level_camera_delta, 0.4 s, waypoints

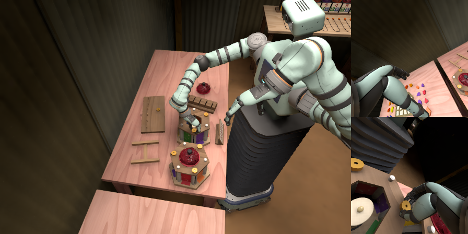R 68 963 739, 0 100 1, 78 1 -63, 20, tips 13 23 104, 20 56 105, 5 56 105. L 173 458 395, 0 100 0, 97 0 24, 81, tips 13 10 103, 18 -89 104, 3 -90 105. Base. Camera 1987, -3 76 66, 100 3 0

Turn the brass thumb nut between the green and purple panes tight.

R500501500500601501484t502510498i499493498m500494498 L501500499 B500500500
